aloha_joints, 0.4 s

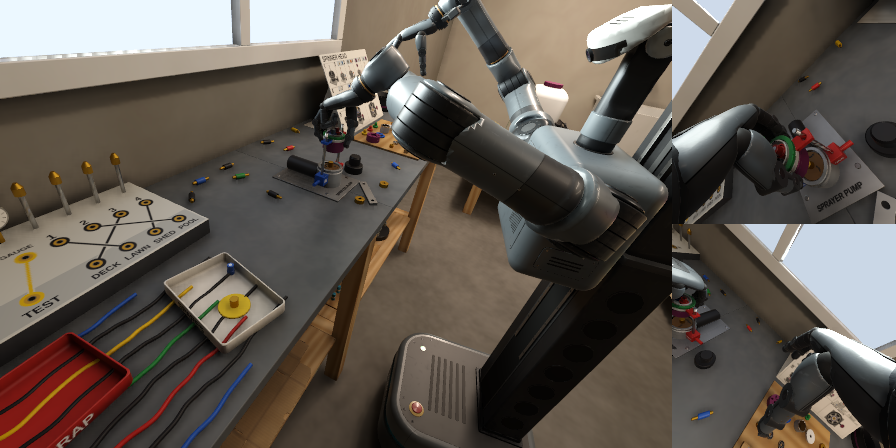R joints 49 101 -8 94 -82 92 -164, 480 -356 294, 0 0 -100, 100 0 0, 96, tips 17 -13 122, 29 106 123, 6 107 125, -18 107 121. L joints 107 38 -82 99 73 -81 75, 590 -75 135, 2 14 -99, -99 15 0, 50, tips 17 -8 124, 26 -74 125, 6 -75 125, -13 -42 57. Torso joints 498. Base. Camera 365 735 442, 18 -80 -57, -94 -30 13
[1.863, 0.655, -1.431, 1.723, 1.270, -1.410, 1.312, 0.52, 0.017, -0.008, 0.124, 0.026, -0.074, 0.125, 0.006, -0.075, 0.125, -0.013, -0.042, 0.057, 0.860, 1.766, -0.138, 1.635, -1.431, 1.613, -2.867, 1.00, 0.017, -0.013, 0.122, 0.029, 0.106, 0.123, 0.006, 0.107, 0.125, -0.018, 0.107, 0.121, 0.498, 0.000, 0.000, 0.000]

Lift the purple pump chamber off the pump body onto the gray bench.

[1.937, 0.713, -1.348, 1.672, 1.378, -1.484, 1.193, 0.37, 0.018, -0.027, 0.122, 0.025, -0.062, 0.123, 0.006, -0.065, 0.122, -0.013, -0.042, 0.057, 0.863, 1.764, -0.140, 1.636, -1.434, 1.613, -2.866, 1.00, 0.017, -0.013, 0.122, 0.029, 0.106, 0.124, 0.006, 0.107, 0.125, -0.018, 0.107, 0.121, 0.498, 0.000, 0.000, 0.000]
